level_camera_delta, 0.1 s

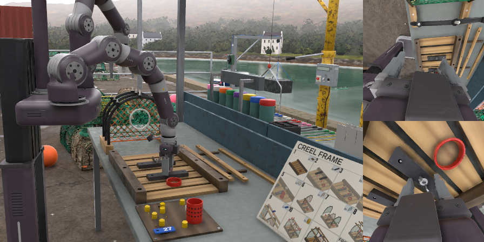R -48 544 1507, -1 100 0, -26 0 -97, 54. L -291 173 1837, 0 100 0, 99 0 10, 94. Base. Camera 591, 0 21 98, 100 -2 0

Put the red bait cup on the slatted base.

R500486500500500500500 L500500500500500500500 B500500500
